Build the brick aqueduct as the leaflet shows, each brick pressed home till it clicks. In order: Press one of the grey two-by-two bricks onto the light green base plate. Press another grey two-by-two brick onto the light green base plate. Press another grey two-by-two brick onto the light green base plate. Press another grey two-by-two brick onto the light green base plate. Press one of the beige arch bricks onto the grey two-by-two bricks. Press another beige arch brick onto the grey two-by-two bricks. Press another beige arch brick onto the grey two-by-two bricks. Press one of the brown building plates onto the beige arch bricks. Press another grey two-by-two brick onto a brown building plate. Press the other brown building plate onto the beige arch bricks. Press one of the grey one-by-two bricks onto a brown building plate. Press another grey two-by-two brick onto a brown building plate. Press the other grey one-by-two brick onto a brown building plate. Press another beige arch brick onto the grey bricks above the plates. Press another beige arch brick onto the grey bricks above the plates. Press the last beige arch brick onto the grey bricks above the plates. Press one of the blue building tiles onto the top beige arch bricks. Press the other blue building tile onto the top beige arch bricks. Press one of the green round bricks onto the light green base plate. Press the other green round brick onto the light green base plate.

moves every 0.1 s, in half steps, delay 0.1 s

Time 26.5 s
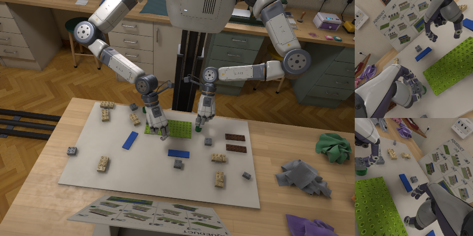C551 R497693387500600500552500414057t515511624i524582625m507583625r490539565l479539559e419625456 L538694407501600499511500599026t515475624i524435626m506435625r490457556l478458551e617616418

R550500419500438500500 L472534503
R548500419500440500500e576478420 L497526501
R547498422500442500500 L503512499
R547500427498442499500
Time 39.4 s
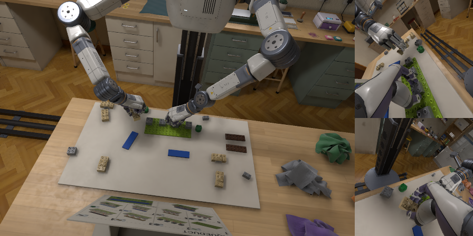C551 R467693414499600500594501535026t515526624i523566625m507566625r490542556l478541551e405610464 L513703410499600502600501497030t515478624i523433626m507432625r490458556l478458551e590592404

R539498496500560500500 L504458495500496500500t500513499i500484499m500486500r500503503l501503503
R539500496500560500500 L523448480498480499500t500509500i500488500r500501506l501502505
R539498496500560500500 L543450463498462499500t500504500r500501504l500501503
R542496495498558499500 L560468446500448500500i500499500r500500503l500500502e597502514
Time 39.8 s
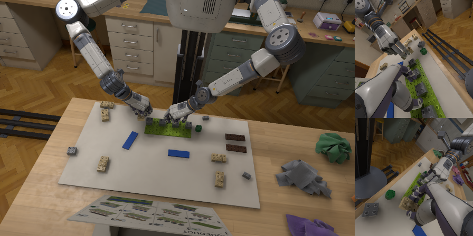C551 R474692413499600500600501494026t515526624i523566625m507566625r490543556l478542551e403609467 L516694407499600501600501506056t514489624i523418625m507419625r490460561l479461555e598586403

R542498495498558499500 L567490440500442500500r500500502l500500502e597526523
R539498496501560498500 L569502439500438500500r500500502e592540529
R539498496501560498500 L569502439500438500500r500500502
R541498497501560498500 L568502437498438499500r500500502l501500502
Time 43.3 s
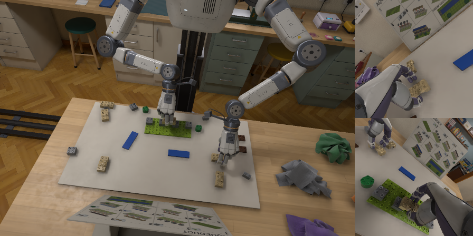C551 R506697410500600499491499400025t515526624i523566625m507567625r490544556l480538553e433648474 L562703366500600500509500600043t515483624i523425625m506424625r490460566l479461559e627607418

R499504497 Lt500496500i500504500m500504500
R500502496 L500502500t500496500i500504500m500504500
R502502496 Lt500496500i500504500m500504500
R503504499 Lt500496500i500504500m500504500
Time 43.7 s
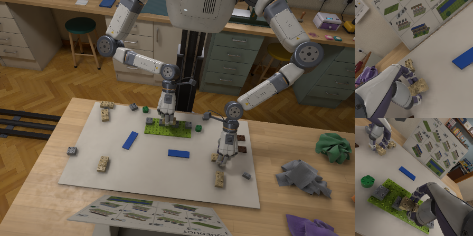C551 R506697410501600499491499400026t515525624i523566625m507566625r490544556l480538553e433648474 L562704366500600500509500600035t515479624i523430625m506429625r490460566l479461559e626607418

R502506501 Lt500496500i500504500m500504500
R500510500 L501500498t500501500i500499500m500504500
R500518500 L501492498t500495499i500502499m500501499
R500524500 L501484498t501483496i499508498m500506498r500500498l500500498
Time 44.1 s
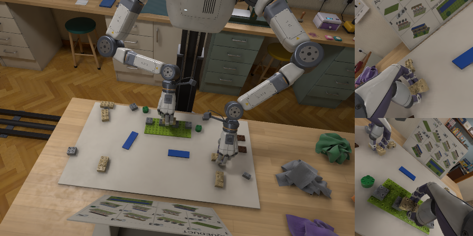C551 R506697410501600499491499400026t515525624i523566625m507566625r490544556l480538553e433648475 L562704366500600499509500600030t515477625i524432626m506432625r490460566l479461559e626607418

R500522500 L499468497t502472492i499513497m500510496r500500497l501500497
R499516502 L499458497t503471490i498515496m500513495r500500497e511470494
R499508502 L498470499i498516495m499514495r500500497l501499497
R499500502 L501488498t503472490m499515495r500500497
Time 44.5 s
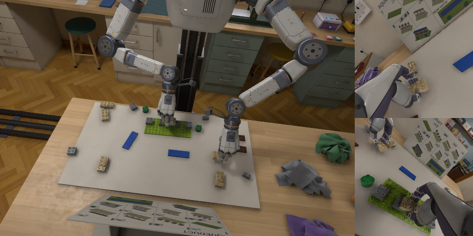C551 R506698409501600498491498400025t515525624i523565625m507565624r490544556l480538553e433648475 L562697366500600499509501600026t515474624i524433625m506433625r490460563l479461556e628603417

R499498502 Lr500500497l500500498
Lr500500497l500500498
hold
Li498516495m500514494r500499497l500499498
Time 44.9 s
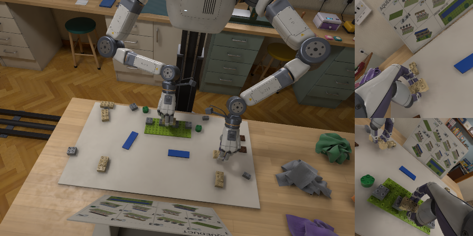C551 R506698410500600499491499400026t515525624i523565625m507566624r490544556l480538553e433649475 L562697366500600500509500600026t516474624i524433625m506433625r490460560l479460554e629602417

hold
hold
Rt501516496i499492498m500493498l500500501 Lr499499499l500499499
R500498500t500501500i500500501m500499500l500500501 L497500503
Rt500498500i500502500m500502500l501500500 L488498512
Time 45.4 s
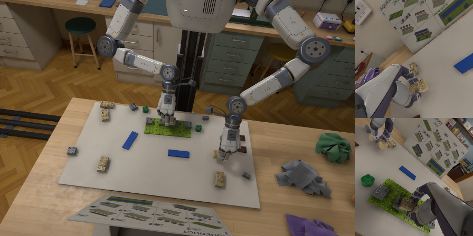C551 R505698410500600499491499400026t515524624i523565625m507566625r490544556l480538554e433648475 L562697366500600500509500600026t516474624i524433625m507433625r490459557l478459552e629602417

R500494500t500496500i500504500m500504500l501500500 L474496528r500498499
R498478499500498500500t500491500i500510500m500510500r500499502l500500501 L459494547500498500500
R489464499500492500500t500487500i500515500m500515500r500498506l500500502e478482490 L445492563
R463466503500476500500t500491500m500511500r500499504l500501504e440456497 L435492574e469516490
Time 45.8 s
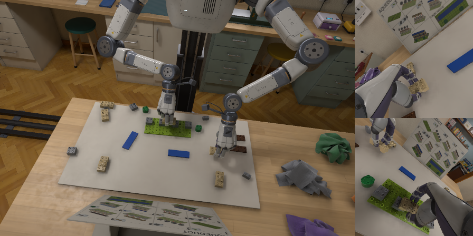C551 R505696410500600499492499400037t515519625i523571626m507571625r490543556l479538554e433648475 L557696371500600500508500600026t516474624i524433625m507433625r490457556l478458551e627604417

R438476507502458501500r500497504 L429490578e461520489
R421488510502446501500t501500500r500498504l500501503 L428490579e457524489
R416496510501442498500t500501500r500499504l500500502 L428490579500498500500e450528490
R414502511501440498500t500501500m499500500r500500502 L428490581e443530489
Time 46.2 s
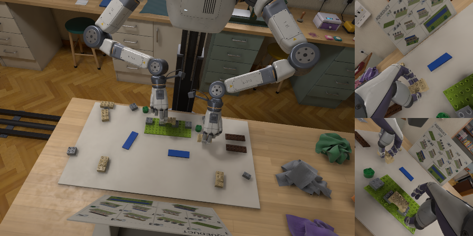C551 R493691411500600500522500402057t515511625i523583625m507582625r490540563l479539558e412631477 L542694388500600499508501600026t516474624i524433625m507433625r490457556l478458551e618609414

R414502511501440498500r500500502 L428488579e438532491
R415502512500440500500 L435492576e438534496
R416502510500442500500 L441496567e438532500
R424502507501448498500 L459508547e454526503
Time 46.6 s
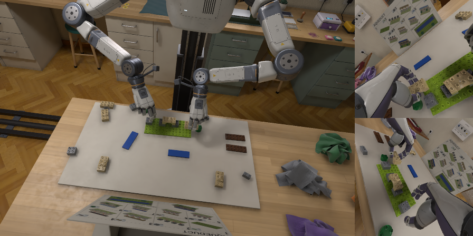C551 R476691414500600500560500420056t515511625i523583625m506582625r490540566l479539559e399611480 L528692404500600499507501600026t516474624i524433625m507433625r490457556l478458551e605616413

R434500505501456498500 L478514523e474518504
R440500506500460500500 L491518511e487514505
R443502505502460501500 L496512505499500502500e492508503
R442502507502460501500
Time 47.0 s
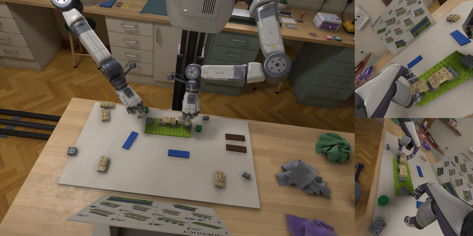C551 R464692415500600500579500439056t515511625i523583625m506582625r490540566l479539559e396601480 L523694409500600499507501600026t516474624i524433625m507433625r490457556l478458551e602619414

R439502507500458500500
R431502510500450500500
R423502511500442500500
R419500509500440500500 L500500500
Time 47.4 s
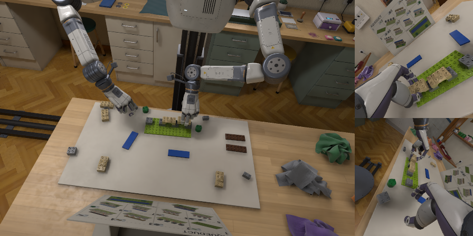C551 R449692416499600500595501470056t515511625i523583625m506582625r490540566l479539559e395599481 L523694409499600499507501600026t516474624i524433625m507433625r490457556l478458551e601619414

R417502508500440500500
R419504509500442500500
R430508510500448500500
R449518505500462500500e510508474
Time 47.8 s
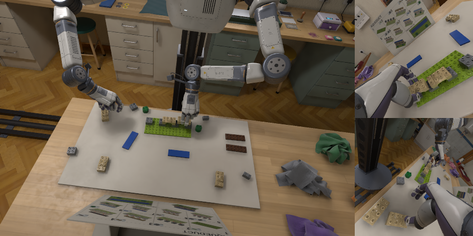C551 R435692418500600500600500505056t515511625i523583625m506582625r490540566l479539559e396600480 L523694409499600499507501600026t516474624i524433625m507433625r490457556l478458551e601619414

R471524502500478500500
R487518500
hold
hold
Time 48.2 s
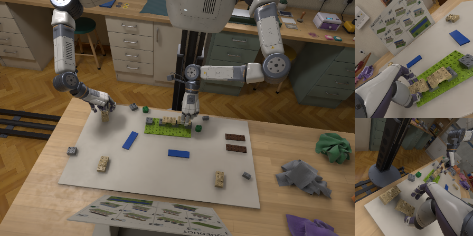C551 R427696419500600499597500524056t515511625i523583625m506582625r490540566l479539559e397602476 L523695409499600499507501600026t516474624i524433625m507433625r490457556l478458551e601619414

Lt504471490l501501501
Ll501502502
hold
Lt502471489l501502502
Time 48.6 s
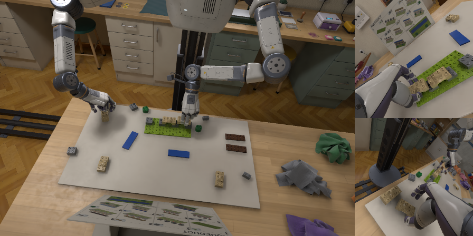C551 R427696419500600499597500523056t515511625i523583625m506582625r490540566l479539559e397602476 L523694409499600499507501600026t517474624i524433625m507433625r490457556l479460552e601619414

Ll502502502
hold
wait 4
R500516500t500505500i500495500m500495500 L494508499
R502530501500498500500 L490516498502502501500
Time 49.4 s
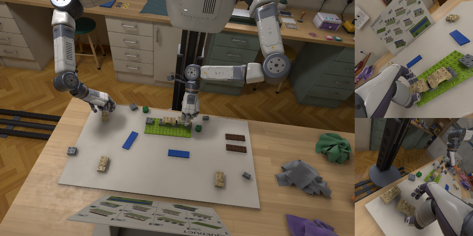C551 R427696419500600499597500523056t515512625i523583625m506582625r490540566l479539559e397602476 L523695409499600499507501600026t516474624i524433625m507433625r490457556l480462554e601619414

R502536501t500505500i500495500m500495500 L490518502
R500532500t500504500i500495500m500495500 L494510504
R501522498t500504500i500495500m500496500 L496504505
R500514500t500504500i500495500m500496500 L495504502
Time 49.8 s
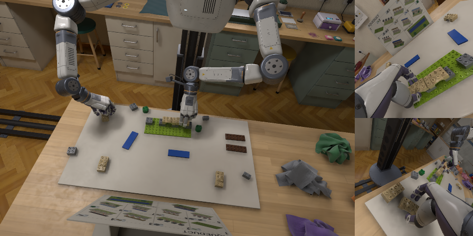C551 R427703419500600500597500524042t515518625i523575626m506575625r490540566l479539559e399606474 L522697409499600499508501600026t516474624i524433625m507433625r490457556l480462554e600620415

Rt500504500i500495500m500496500 L497504497
Rt500504500i500495500m500496500 L500502496
Rt500505500i500495500m500496500 L503502499
Rt500505500i500495500m500496500 L504502500
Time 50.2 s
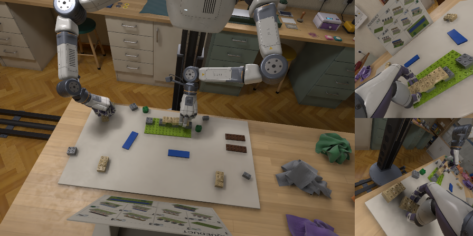C551 R427704419500600499597500524032t515522625i523569626m506570625r490540566l479539559e400607473 L521697409499600500508500600026t516474624i524434625m507434625r490457556l480462554e600621415

Rt500505500i500494500m500496500 L502506501
Rt500505499i500497499m500498500 L500510500
R498494499t501517495i499492497m500494497r500501498l500501498 L500516500
R498484499t503528490i498487495m500489495r500500497l501500497 L500524500
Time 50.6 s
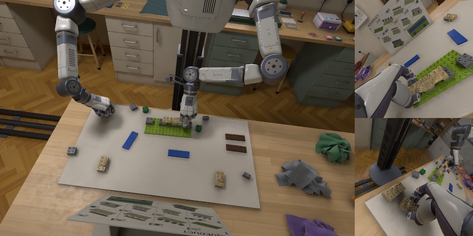C551 R427704419500600499597500524028t515524625i524567626m506568625r490540566l479539559e399607473 L521697409499600499508501600026t516474624i524434625m507434624r490457556l480462554e600621415

R499468497t503530489i498485495m500487494r500500497l501501497 L500522500
R501458498i498484495m499486495r500500497l501501497
R501470498m499486495r500500497 L502506501
R501488498r500500497l500500498 L502498501
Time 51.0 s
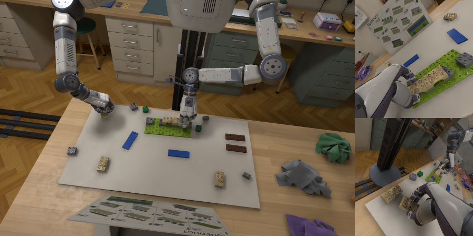C551 R427697419500600499597500524026t515526624i524567625m506567625r490540562l479540555e398604475 L521699409499600499508501600026t516475624i523434625m507434624r490457556l480462554e600622416

Rr500500497l500500498
hold
Rr500501498l500501498
hold
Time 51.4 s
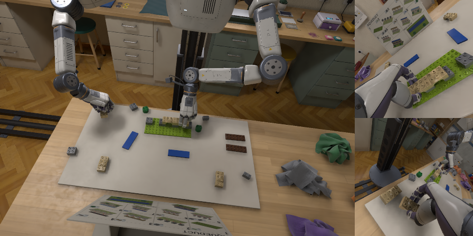C551 R427696419500600499597500524026t515526624i524567625m506567625r490540559l479540553e397603476 L521698409499600499508501600026t516475624i524434625m507434624r490457556l480462554e600622415

R500500500 L499500502
R505500498500506500500r499501499l500501499 Lt501484496i499508498m500507498l499500500
R516498499500514500500 L500498500t501500500i500501500m500501500l500500501
R530496496500526500500 L500496500t500502500i500498500m500498500l501500500e498492495
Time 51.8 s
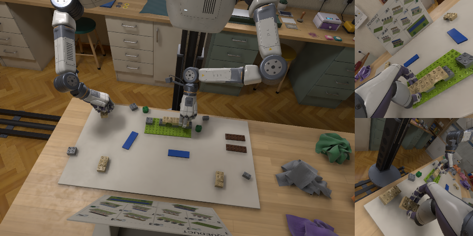C551 R428696419500600499598500522026t515526624i524567625m506567625r490541557l478542551e397603476 L521698409499600499508501600027t516475624i524434625m507434624r490457556l479462554e600622415

R545494494500540500500r500501499 Lt500504500i500496500m500496500l501500500
R556494493500550500500 L499486502t499505500i500493500m500493500r500501502l500500501
R561494493498556499500 L500468500i500494500r500500504l500499503
R562496493498556499500e491484520 L518454495t499502500m500496501r500501504l500500503
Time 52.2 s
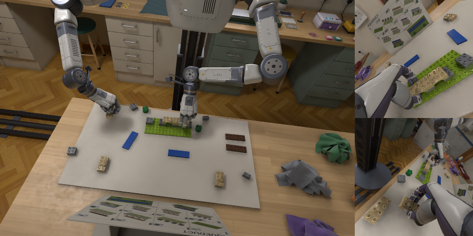C551 R437695417499600500600501493026t515526624i524567625m506567625r490542556l478542551e396602479 L521696409499600500508500600038t516481624i524428625m507428624r490457557l479462555e600620415

R562494493498558499500e492482512 L549450489r500503504
R561494493498554499500 L573460485t500499500r500503504l500500501
R556494493497550501500 L583480483t500499500r500501505l500499501e581462506
R551494495500544500500 L583498483e577468513
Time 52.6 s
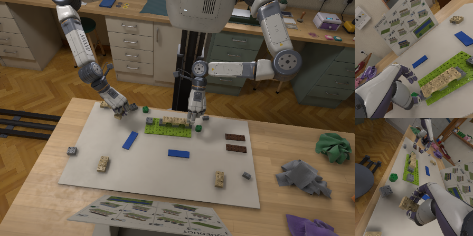C551 R450694416499600499588501453026t515526624i524567625m506567625r490542556l478542551e394598482 L534687407499600500508501600041t515481624i524426625m507426625r490460563l479462558e613613414

R546494495500542500500 L580504484r500500502l500499501e575472519
R544496496500538500500e504518502 L576506484r500500501l500499501e571476523
R544496496498536499500e507536514 L573504485e565476525
R548498496500542500500e512554521 L583506483501500498500e574472531
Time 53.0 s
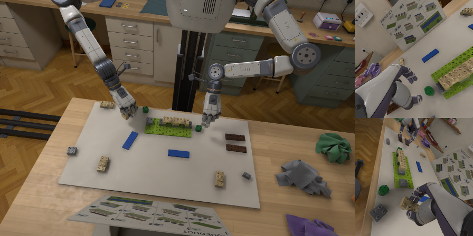C551 R460693415499600499572500431026t515526624i524567625m506567625r490542556l478542551e395601482 L549688404499600500508500600040t515481624i524426625m507426625r490460566l478461559e628607418

R554496492500552500500 L598504479e582464542
R560494490497558501500 L612506476e588460553
R563492487497560501500 L614506477e585458559
R565492488497558501500 L609508477e572464559
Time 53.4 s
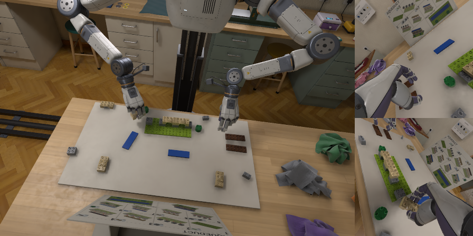C551 R470693414498600499547500412026t515526624i524567625m506567625r490542556l478542551e398611484 L567689400500600500508500600040t515481624i524426625m507426625r490460566l478461559e641602425

R564494490499558502500 L602510479500498500500
R559496492499556502500 L578518483
R557498491499554502500 L549524489
R545508494499542502500 L522522495
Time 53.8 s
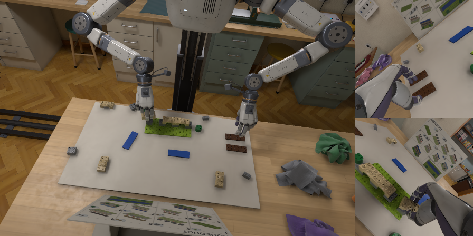C551 R484691412498600499504500400026t515526624i524567625m506567625r490542556l478542551e413633480 L586693396499600500507500600040t515481624i524426625m507426625r490460566l478461559e654596438

R528520495499526502500
R512522499500512500500
hold
hold
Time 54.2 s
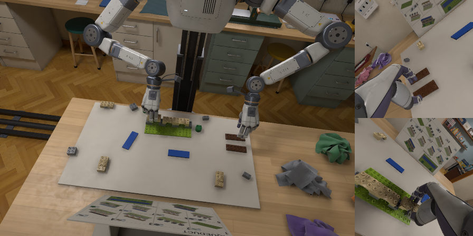C551 R488694411497600499492499400026t515526624i524567625m506567625r490542556l478542551e419639479 L587694396499600500507500600040t515481624i524426625m507426625r490460566l478461559e654596438

hold
hold
Rr500501499l501498502
hold
Rl501498502
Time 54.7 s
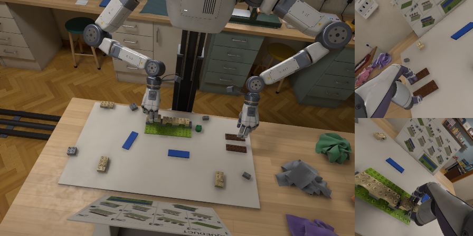C551 R488694411497600499492499400026t515526624i524567625m506567625r490543556l479541552e419639479 L587694396500600500507500600040t515481624i524426625m507426625r490460566l478461559e654596438

Rl502498502
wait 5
Lt500501500i500498501m499501500
Lt499507501i498490502m499510495
Lt500518501i496480501m498522480
Lt500525500i493475499m500528461
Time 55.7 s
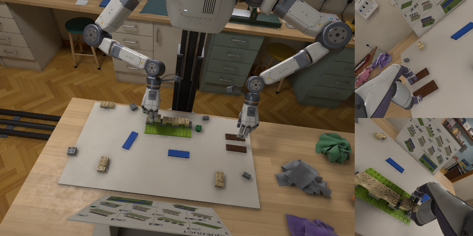C551 R488694411497600499492499400026t515526624i524567625m506567625r490543556l480538554e419639479 L587694396500600500507500600043t515483625i523422626m506429624r490460566l478461559e654596438

Lt500522498i494482497m501519457
Lt500514497i496489497m501507473
hold
Lm500500497
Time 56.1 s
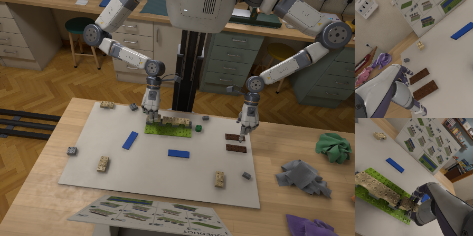C551 R488694411497600499492499400026t515526624i524567625m506567625r490543556l480538554e419639479 L587694396500600500507500600068t515509624i516397624m506457578r490460566l478461559e654596438

hold
hold
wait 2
R507510499 L500506500t500492502i499507502
R513518500499498497500 L500510500t500484500i499518497
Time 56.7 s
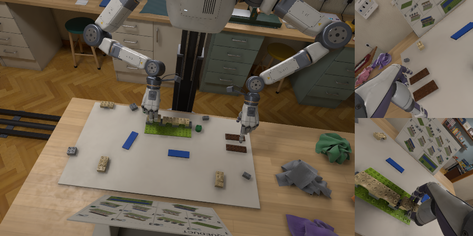C551 R488694411497600499492499400026t515526624i524567625m506567625r490543556l480538554e419639479 L587694396500600500507500600071t515512623i516395624m506457575r490460566l478461559e654596438

R514518504 L500516500t500484498
R506510505 L500520500t500489494i500513490
R500506504 L500524500t500490488i501512485
R497506501 L500526500t501490486i502510488
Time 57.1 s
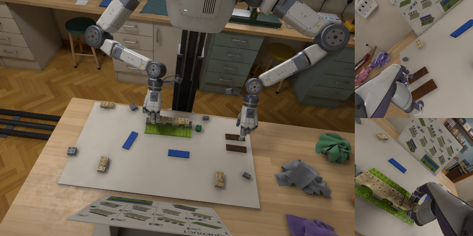C551 R490697411499600499493498400026t515527624i524567625m506568625r490543556l480538554e420640480 L587698396500600500507500600039t515491618i515419614m506457575r490460566l478461559e653599437

R498506499 L501524498t500494490i501503493e489510491
R499504497 L500520500t500495494i500501499
R503504499 L498514499t499499500i500502499m500500499
R504506500 L500512500501500498500t500497501i501506499m500500498r500500499l501500499
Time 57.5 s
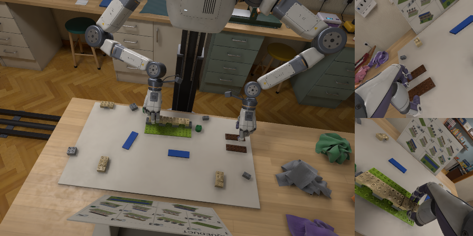C551 R490697411499600499493499400026t515526624i524567625m506567625r490543556l480538554e420640480 L587702396499600500507500600029t516484607i516424608m506457575r490460566l478461559e652600436

R502508501 Lt501500500i500501500m500500499r500500501l501500500
R497510501 Lt501496498i500502500m500500499r500500499l500500499
R497518501 L501502498t500502500i500498500m500500501r500500501l500500501
R497526501 Lt500498499i500501500m501500500r500500499l500501500
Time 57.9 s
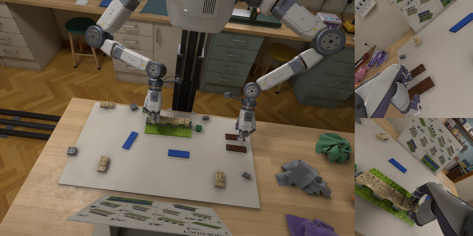C551 R490697411499600498493498400026t515526624i524566625m506567624r490543556l480538554e421641480 L587703396500600500507500600025t516482607i517427607m506457573r490460565l479461559e651601436

R497526501 Lt500500499i499498500m500500501r500500501l500500501
hold
R497504501
R499498502e496494494 Li500499500
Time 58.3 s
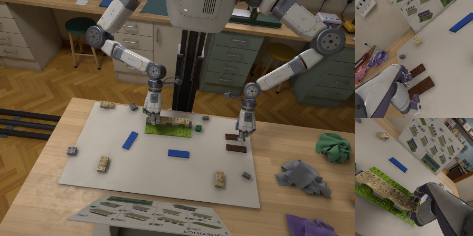C551 R490699411499600498493498400026t515526624i524566625m506566624r490543556l480538554e421641480 L587703396500600500507500600026t516481606i516425607m506457574r490460566l478461560e651601436

R499498502
R499498502
hold
hold
